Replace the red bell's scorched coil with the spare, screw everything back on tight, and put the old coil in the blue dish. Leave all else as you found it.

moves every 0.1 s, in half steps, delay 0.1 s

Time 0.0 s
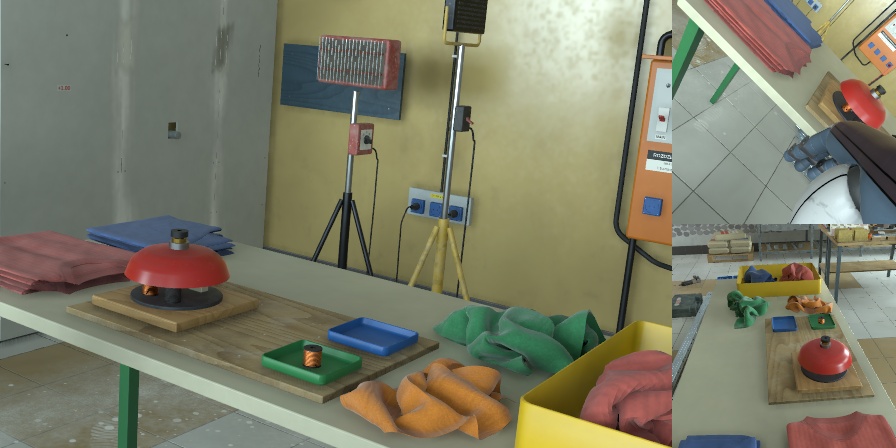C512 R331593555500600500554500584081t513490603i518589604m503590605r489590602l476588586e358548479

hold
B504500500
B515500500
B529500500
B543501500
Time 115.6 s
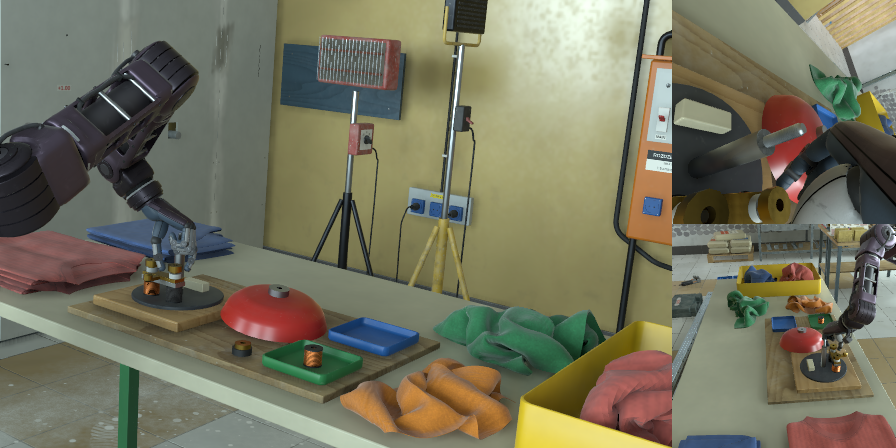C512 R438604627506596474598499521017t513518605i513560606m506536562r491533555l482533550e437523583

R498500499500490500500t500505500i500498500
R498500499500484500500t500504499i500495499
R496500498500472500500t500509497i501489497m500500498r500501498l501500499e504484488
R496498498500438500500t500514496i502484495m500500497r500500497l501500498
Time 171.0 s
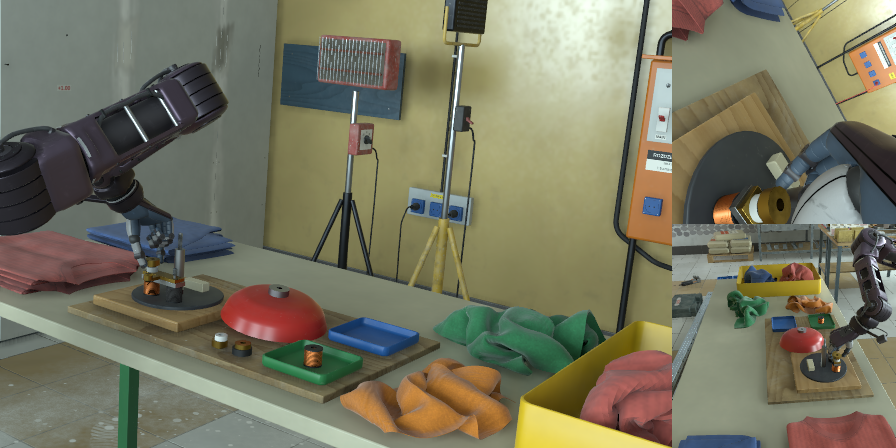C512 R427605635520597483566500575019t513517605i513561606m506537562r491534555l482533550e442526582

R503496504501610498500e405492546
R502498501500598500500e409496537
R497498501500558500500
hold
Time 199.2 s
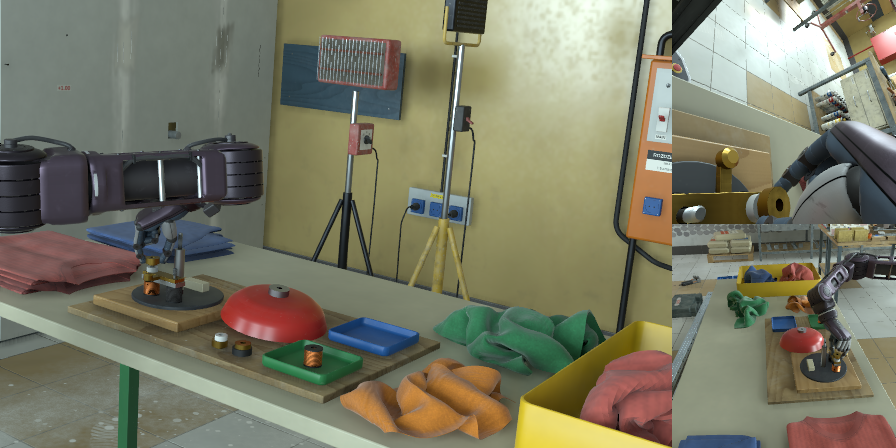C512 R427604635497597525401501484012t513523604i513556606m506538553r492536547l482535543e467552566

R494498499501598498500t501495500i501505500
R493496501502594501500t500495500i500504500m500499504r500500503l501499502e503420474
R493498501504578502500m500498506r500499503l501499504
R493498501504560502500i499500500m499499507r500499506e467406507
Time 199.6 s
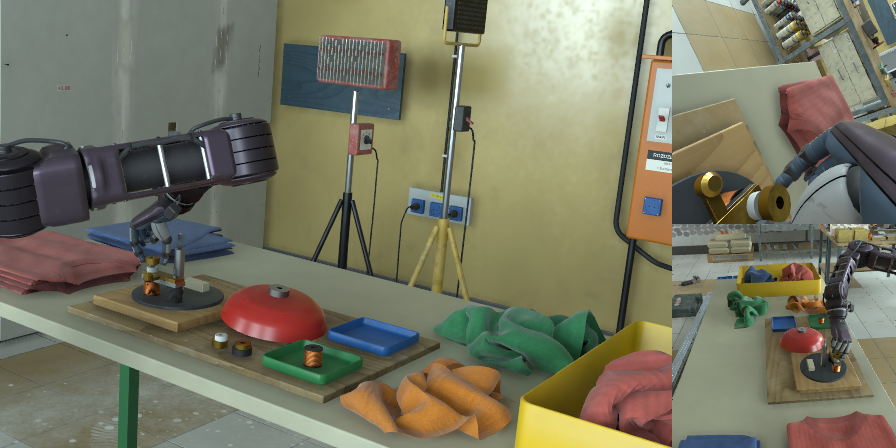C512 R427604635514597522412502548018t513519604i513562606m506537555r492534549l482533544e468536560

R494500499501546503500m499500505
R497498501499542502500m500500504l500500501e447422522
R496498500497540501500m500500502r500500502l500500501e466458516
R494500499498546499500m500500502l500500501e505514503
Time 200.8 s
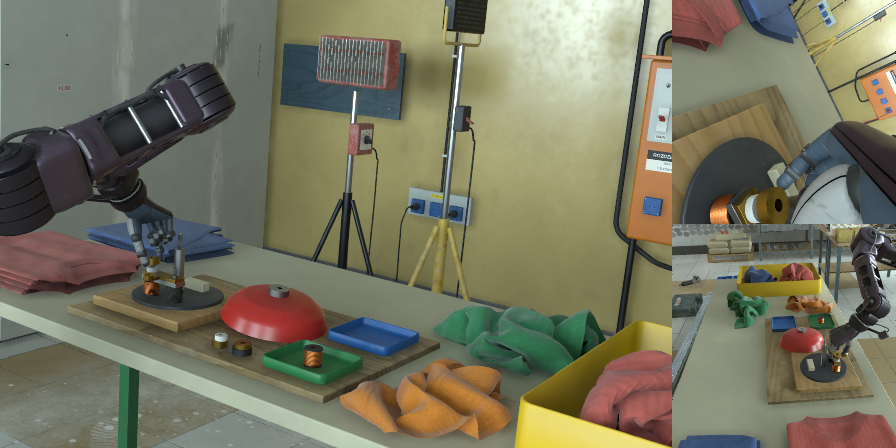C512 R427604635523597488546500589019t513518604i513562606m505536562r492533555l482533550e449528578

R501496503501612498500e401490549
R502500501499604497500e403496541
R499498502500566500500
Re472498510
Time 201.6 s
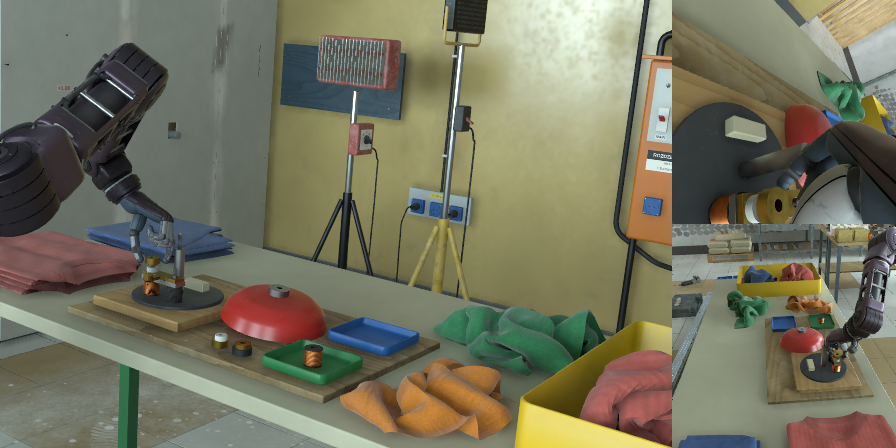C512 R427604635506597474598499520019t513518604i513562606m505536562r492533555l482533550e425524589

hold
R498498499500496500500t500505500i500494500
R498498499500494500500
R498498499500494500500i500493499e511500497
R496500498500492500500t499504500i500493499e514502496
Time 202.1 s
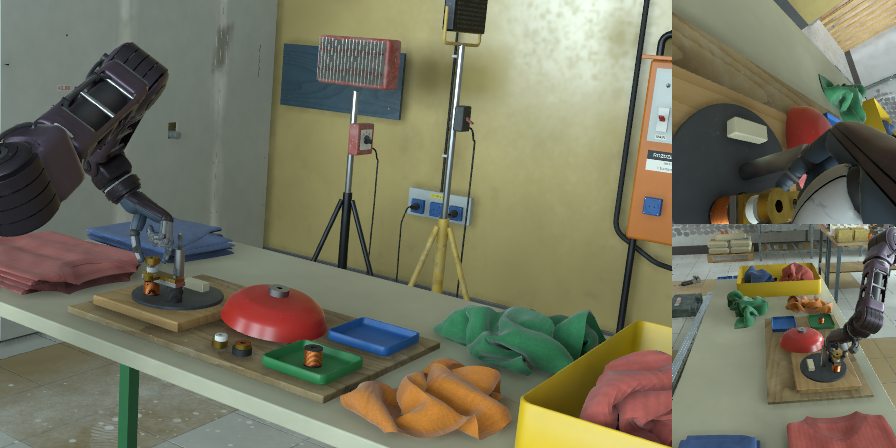C512 R427604636506596474598500522014t513521604i513558606m505536562r492533555l482533550e425524589

R496500498500484500500t499502500i500495499e519502494
R496500498500472500500t500507498i501491498m500500498r500501499l500500499e526500489
R497500496500438500500t501513496i503485495m500500497r500500498l501500498e554498477
R496500495500402500500t501514496i503484495r500500497
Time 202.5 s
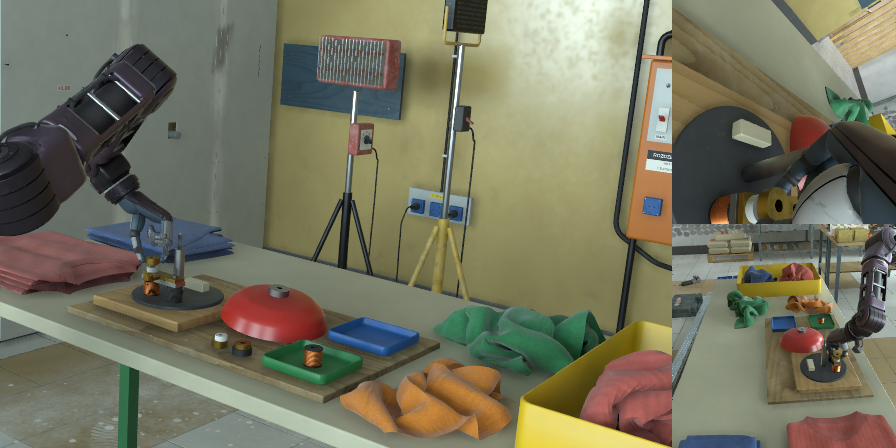C512 R427604636509596475594500533011t513522605i512556606m505536562r492534555l482533550e429524588

R496498495500382500500t501515496i503484495m500500497l501500498e585490448
R494498494499378502500m500500497r500500498l500500498e611522437
R496500495499378502500r500500498l500500498e619540428
R498500495502380501500t500514496m500500497r500500498l500500498
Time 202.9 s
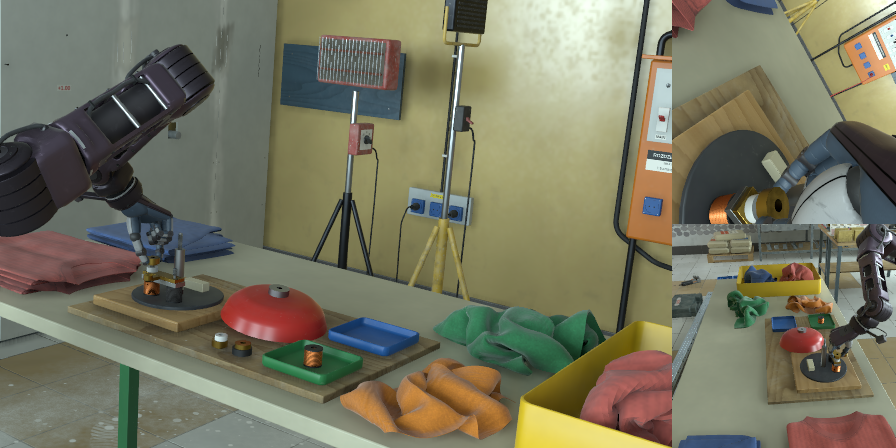C512 R426604635525596490535501594010t513523604i514555605m505536558r492533552l483533547e452527574

R497500494500380500500e567506430
R499500493497386501500m500500497r499500498l500501498
R500500496499414502500e507472470
R499498497502444501500
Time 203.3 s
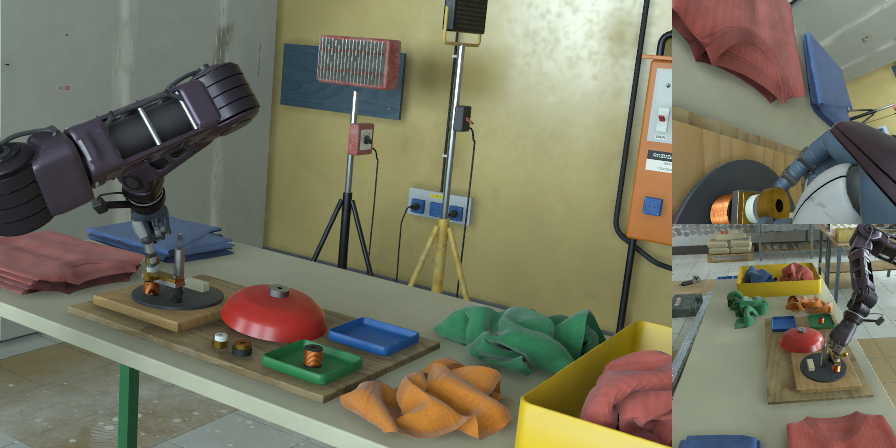C512 R426604635525596509462501593010t513523604i514555606m505536555r492533550l482533545e461527565

R499500497500464500500t502514496m500501499r500501499l500501499
R501500498500468500500e481474506
R500498500500468500500
R500500500500466500500
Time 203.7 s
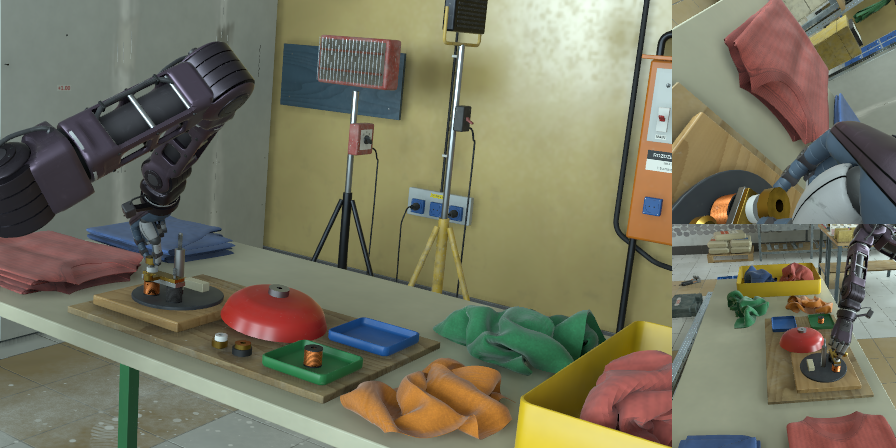C512 R426604635520597517434500575010t513523604i514555605m505537553r492534548l482534544e458521564

R499500497500464500500m500501499r500501499l500501499
R501500498498452499500
R501500498499434497500
R502500496500422500500
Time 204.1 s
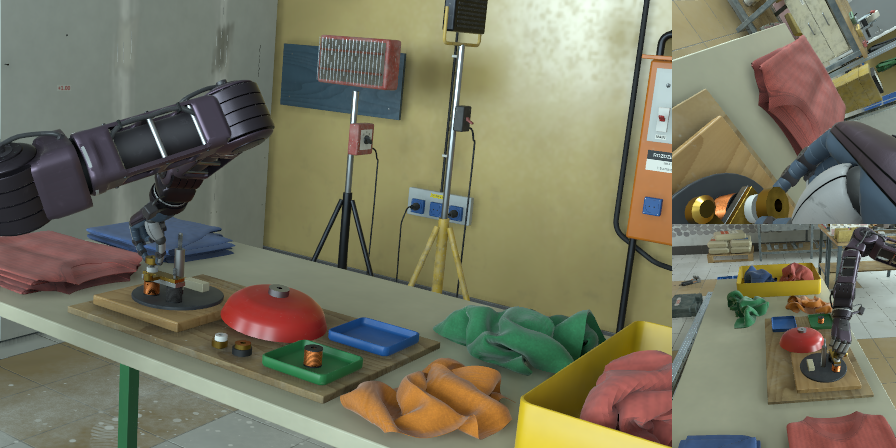C512 R426604635513597522413501549011t514523604i514555605m505538552r492535547l482535543e469541560

R504500497500406500500
R503500499500392500500e470556556
R501500498500416500500
R500498500500458500500
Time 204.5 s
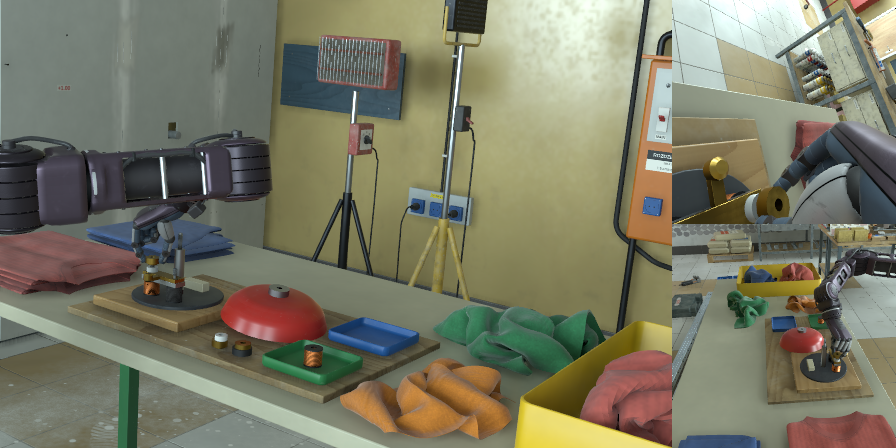C512 R427603635495597525401500484011t514523604i514555606m505538552r492535547l482535543e466553568

hold
R498500499501498498500
R498500499
Rt501512496i501486495r500501500
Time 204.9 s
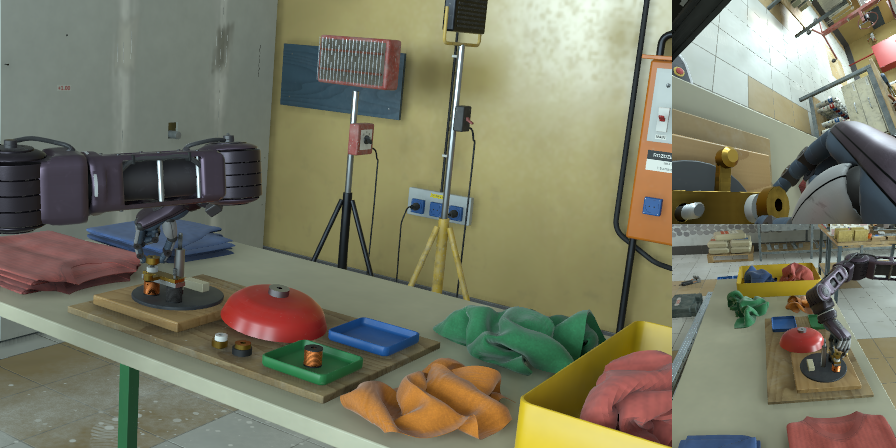C512 R427604635493597525403500474011t514523604i514555606m505538552r492535547l482535543e465554569

R498500499501504498500t500506499i500493499
R498500499501512498500t500499500i500501500r500499500
R498498499501542498500t500497500i501503500r500499500
R496500500501578498500t501496500i501504500e529468454
R494500499500596500500i501503500
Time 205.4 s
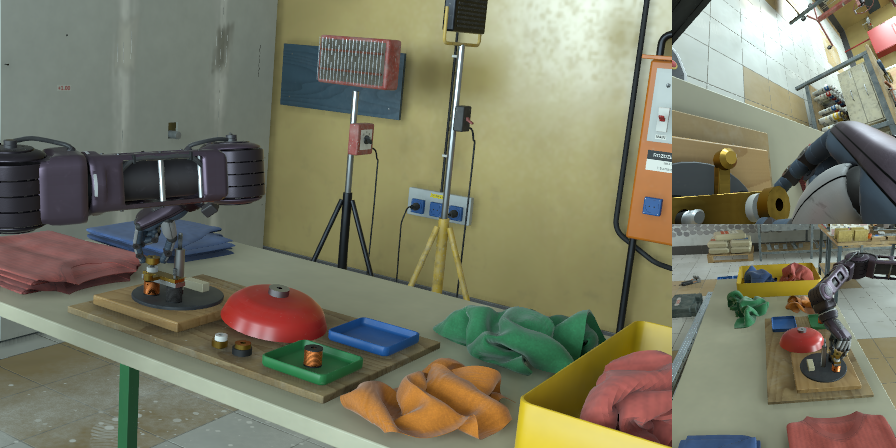C512 R427604635500597526400501494014t513522604i513558606m505538552r492535547l482535543e468551564

R494498499502596501500i500502500e509424466
R493496501502586501500
R493496501502564501500t500499500
R493498501502548501500t499499500m500499504r500499503l500500502e455410517
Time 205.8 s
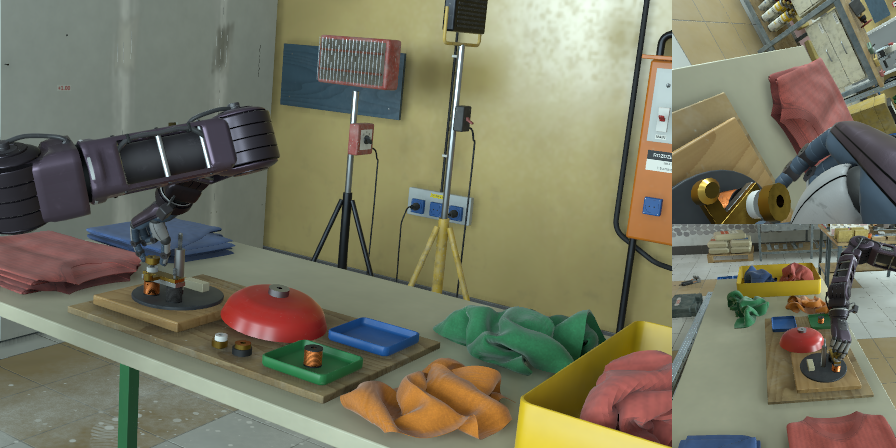C512 R427604635515596522414501550018t514519604i514561606m505538552r492535547l482535543e469538560

R496500500500544500500m500498506l500498504e447416522
R496498500499542502500i499500500m500499507r500499506l501497504e467454514
R496500500499544502500m500500506l501498504e504508502
R497500501500566500500m500500504l500500502
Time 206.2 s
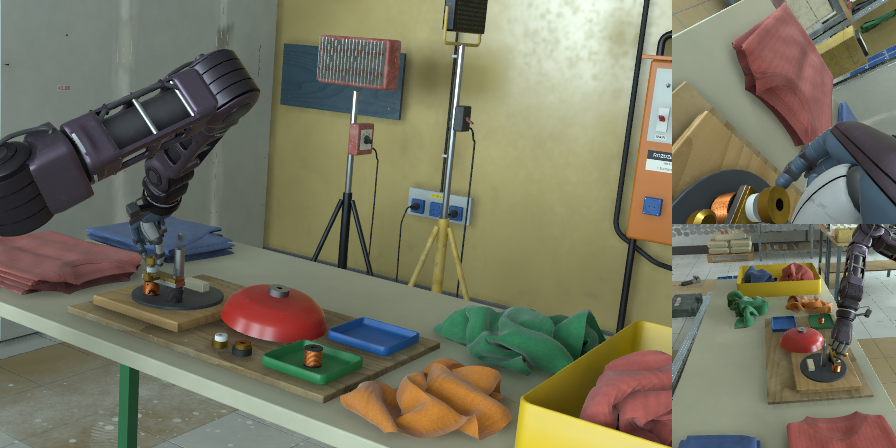C512 R426604635521596516437501578018t513518604i513561606m505537559r492533552l482533547e461524563

R499498506502592501500m500500502r500500503l500500502
R497496510503608499500m500500501r500500502
R494498506503610499500m500500501e451508562
R495498504503612499500l500500501e431492569
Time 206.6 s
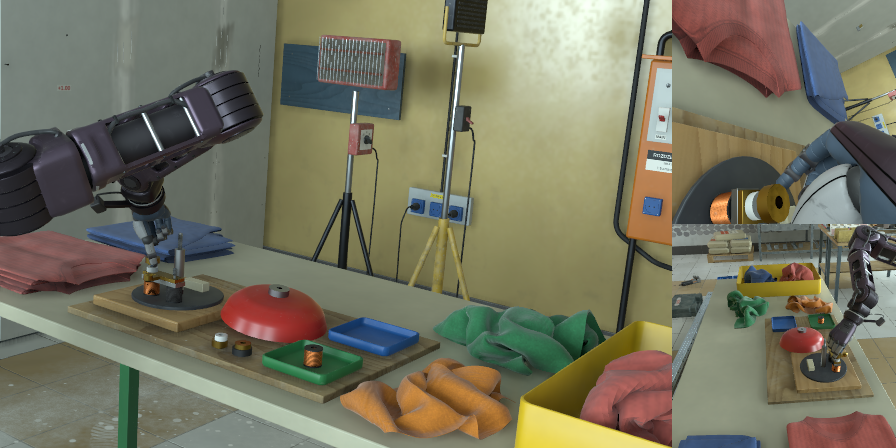C512 R427604635526597503486501599018t513518604i513561606m505537561r492533555l482533549e461530567

R498498504500610500500e418482567
R501500503500610500500e397466565
R501500503500610500500e389468558
R501496503501610498500e398484550
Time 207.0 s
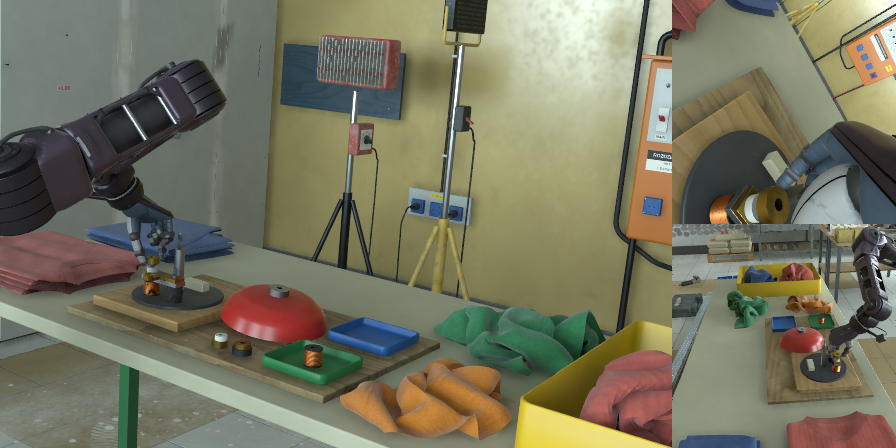C512 R427604635519597483568500573018t513518604i513561606m505536562r492533555l482533550e439525583

R500498500498606499500e399494543
R500500500500572500500e426496528
hold
R498498499
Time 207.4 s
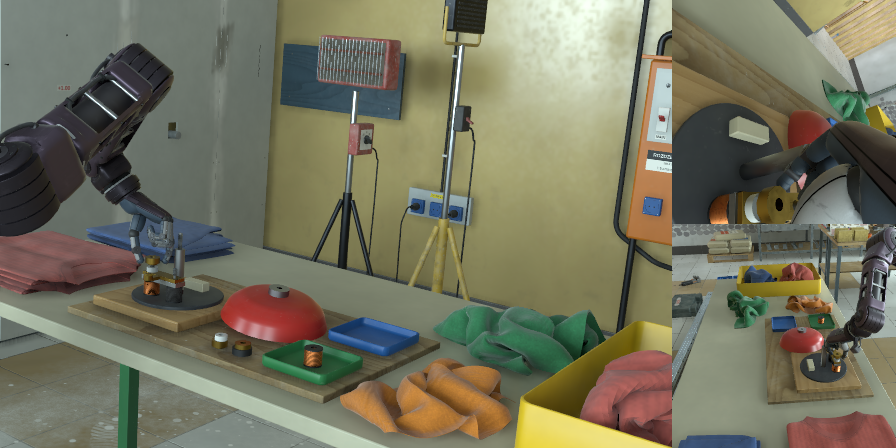C512 R427604635506597475598500522018t513518604i513561606m505536562r492533555l482533550e426524589

hold
Rt499504500i500494500
Rt499505500i500493500
R498498499500496500500i500493499
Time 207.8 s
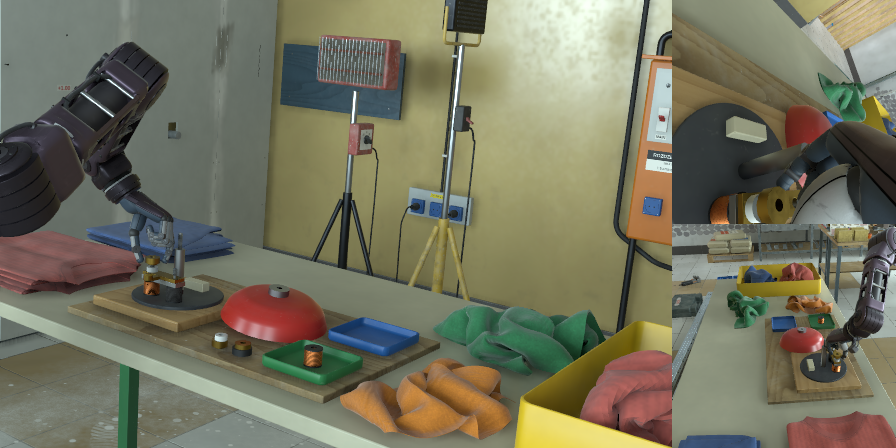C512 R427604635506597475598500520017t513519604i513560606m505536562r492533555l482533550e425524589

R498498499500492500500t500504500i500497499
R498498499498482499500t500501500i500495499e519502494
R496500498498446499500t501507498i502490498m500500499r500501499l501500499e555506482
R495500497500406500500t501513497i503485496m500500497r500500497l501500498
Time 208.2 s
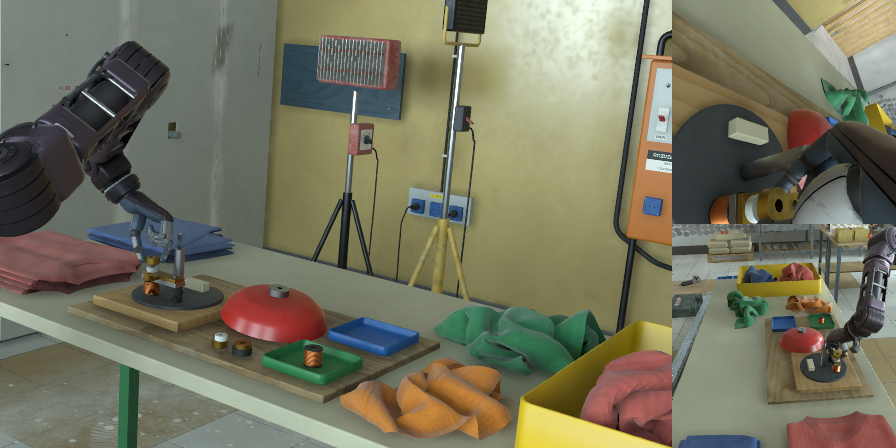C512 R427603636509596475595499531012t513522605i512556606m505536562r492533555l482533550e430524588

R496498495502382501500t501515496i503483495
R492498493499374502500t500516496m500500497l500500498e604506438
R494500494499374502500t500516495m500500497r500500498l500500498e619532430
R498500495499376502500t500514496i502483494r500500498
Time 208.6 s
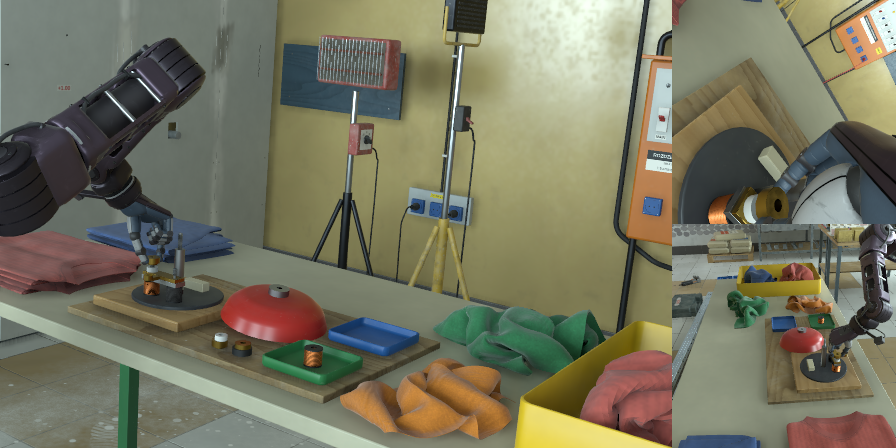C512 R426603635523596486551500586010t513523604i513555606m505537559r492533553l482533548e443522579

R499500493500376500500m500500497r500500498l501500498
R499500493500378500500e547490439
R501500494500412500500m500500497r500500498l500501498
R501498498499448502500
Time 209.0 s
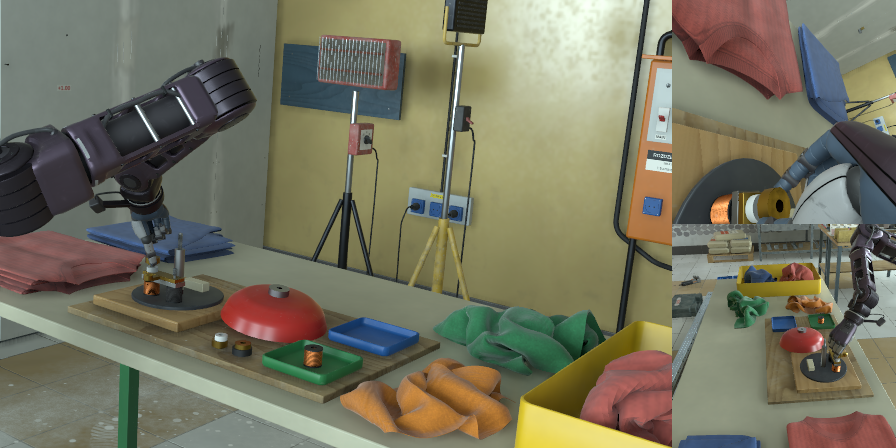C512 R426604635525596508466501594010t512523604i512555606m506537556r492533551l483533546e460525565

R501500498499468502500
R499500497499472502500t502514496m500501499r499501498l500501499
R499500497500472500500e469468511
R499498502501474498500
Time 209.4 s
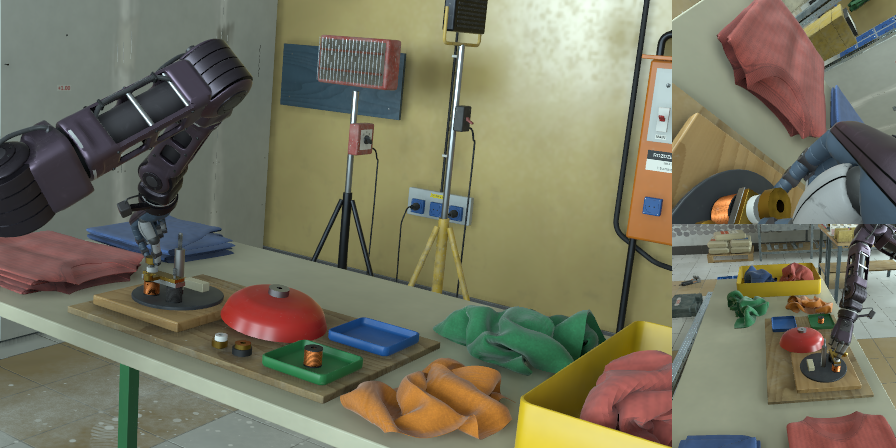C512 R426604635520597516438500578010t511523604i512555606m506537554r492534549l482534544e456519564

R502498501500474500500
R503500499500472500500
R503500499500466500500t503516495m500500499r500501499l500500499
R501498498499450497500
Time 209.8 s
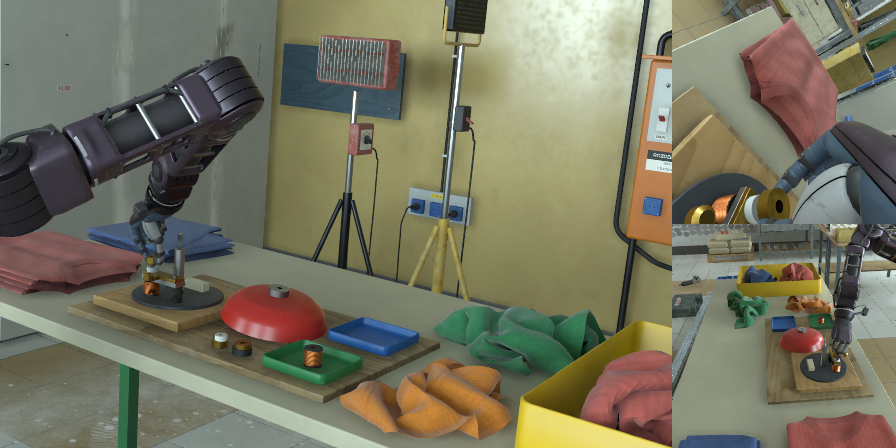C512 R426603635517597520424500565011t512523604i513554605m506538553r491534548l482535543e463527561

R504498497498432499500
R504498497500418500500
R503496499500400500500t501514496r500501500
R503496499500394500500e466544559
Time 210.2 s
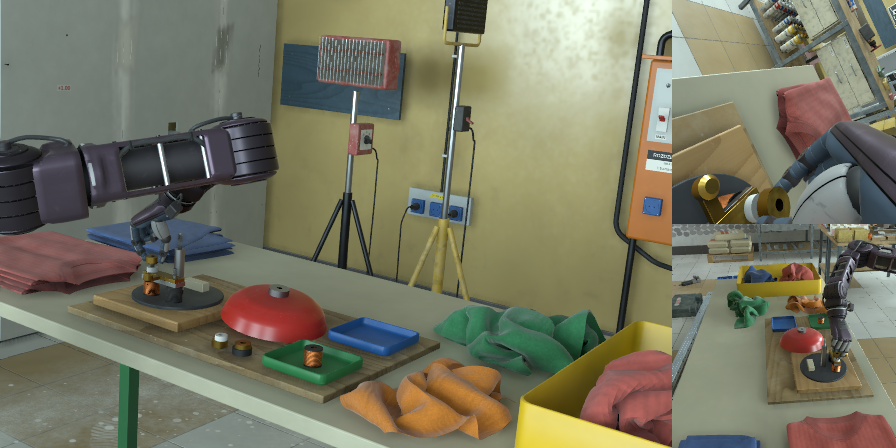C512 R427603635505597525402500518010t513524604i512555606m506538552r492535547l482535543e469550563

R500496500502424501500
hold
hold
R498500499499500497500
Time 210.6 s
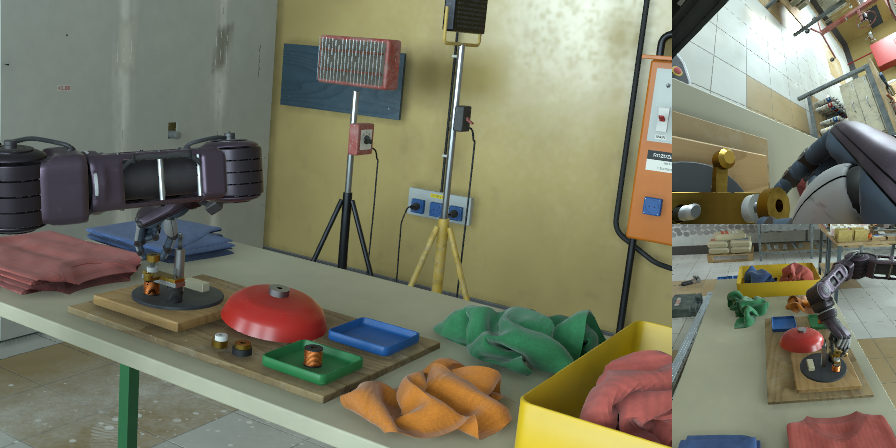C512 R427602635493596525403499475010t513523604i513555605m506537552r492536547l482535543e465552568

hold
hold
hold
hold
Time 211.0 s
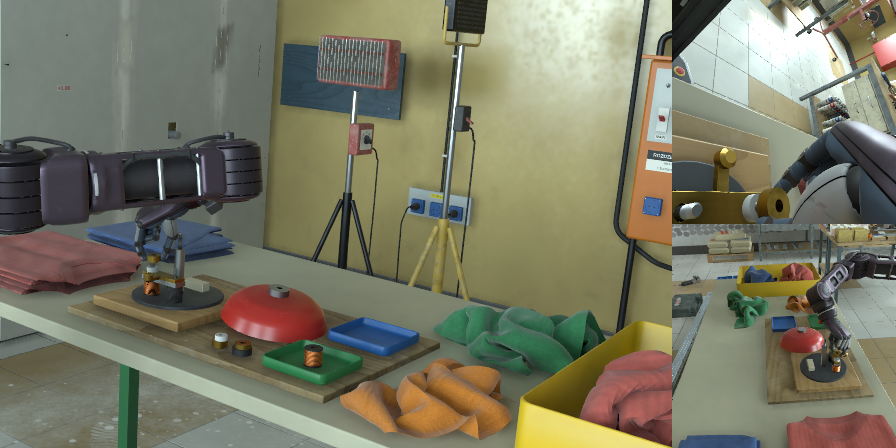C512 R427603635494597525403500475010t513523604i513555605m506537552r492536547l482535543e465552569

R496498498
R496498500
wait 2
R496500498
hold
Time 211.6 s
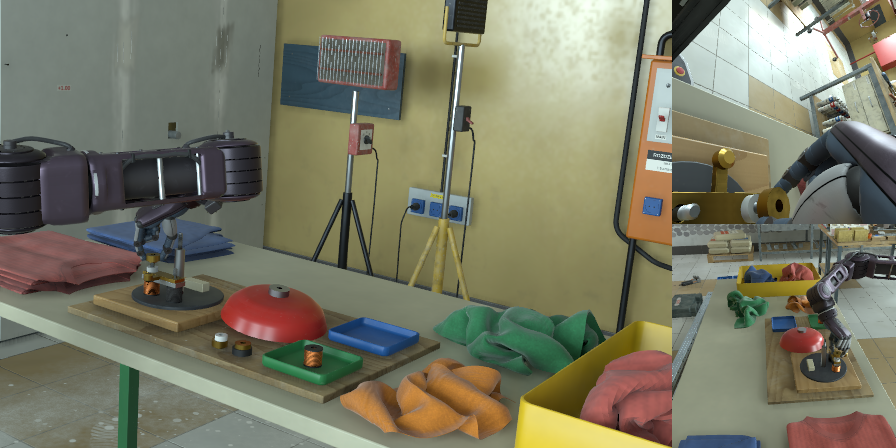C512 R427603635494597525403500475010t513523604i513555605m506537552r492536547l482535543e465552569

R498496499
R497490501
R499482493500510500500
R501476480500526500500
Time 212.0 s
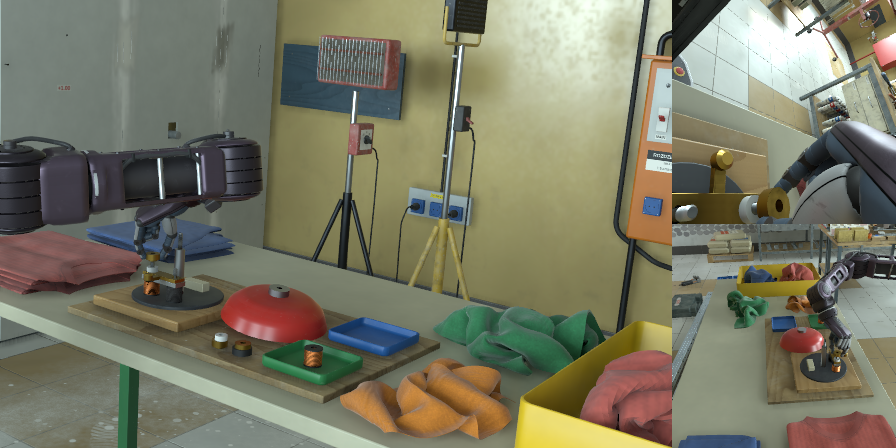C512 R427602635494597525403500475010t513523604i513555605m506537552r492536547l482535543e465552569

R511480458500542500500
R523496433500552500500e551476405
R535514414500560500500e552478383
R543528407500564500500e544482372
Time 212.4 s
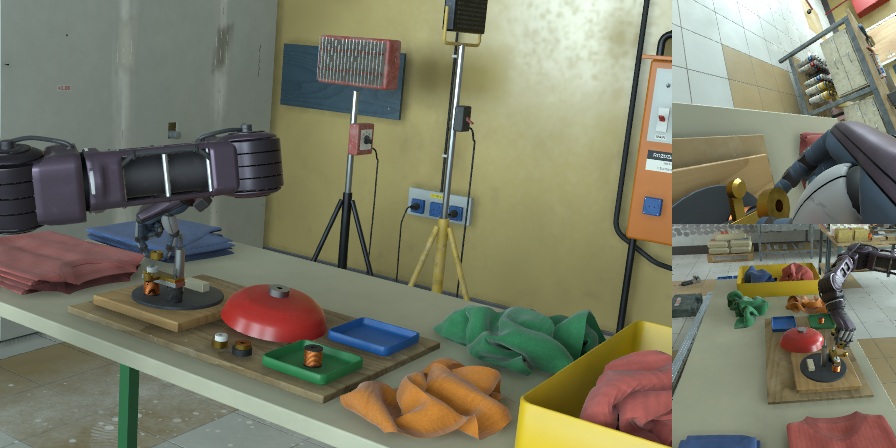C512 R431599625502597526400501506010t513523604i513555605m506537552r492536547l482535543e472548556

R548540410500568500500e532494377
R554548416499568502500t500515495i503484495e522496380
R556554426501566503500e512508393
R555560436499562502500e507530411
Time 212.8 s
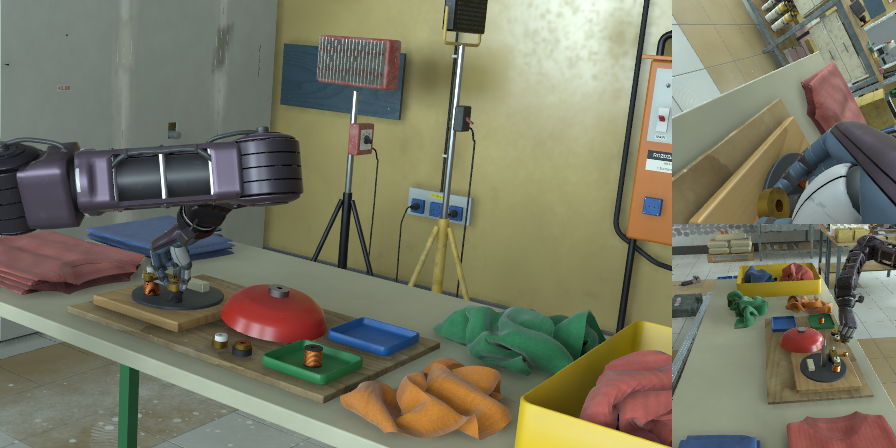C512 R442608606513597522415500552010t512523604i513554605m506537552r492536547l482535543e479545530

R548560453500558500500e503538436
R535558473500550500500e502536458
R517544489500534500500
R506530497498518499500t503515496
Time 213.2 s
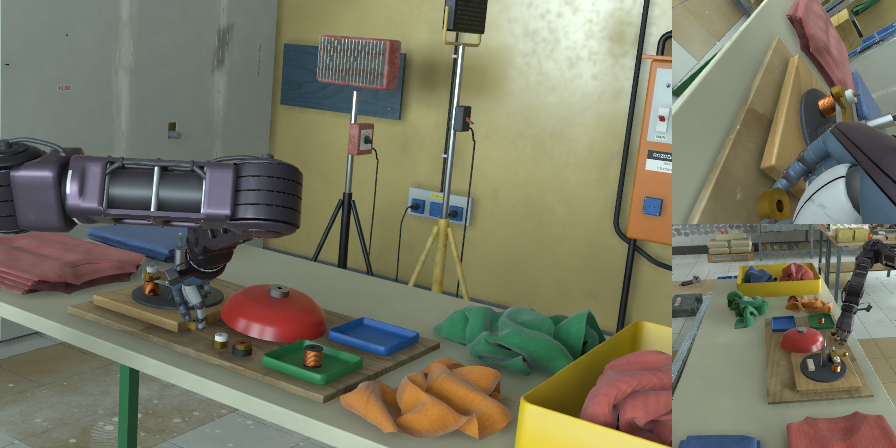C512 R452622597520597516442499582010t511523604i514554606m506537552r492536547l482535543e480554516

R501516498
hold
hold
hold
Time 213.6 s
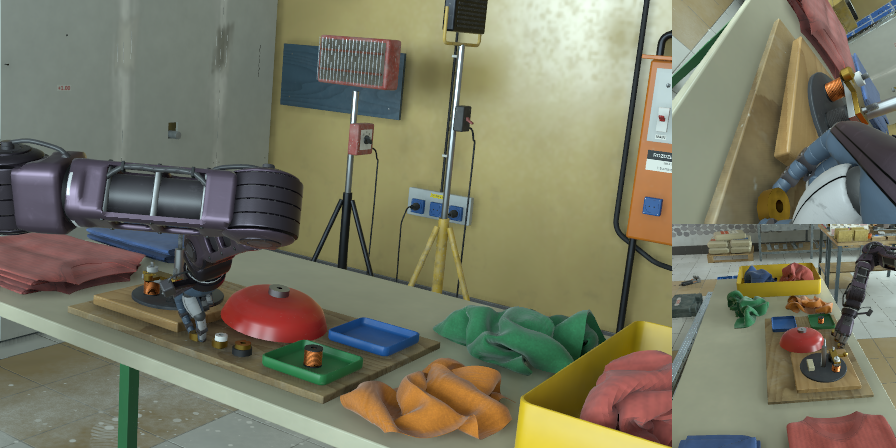C512 R452624597521597515444499583011t511523604i514554605m506537552r492536547l482535543e480555516

hold
R499498502t504515495
R498498504
R498500504
R499500502
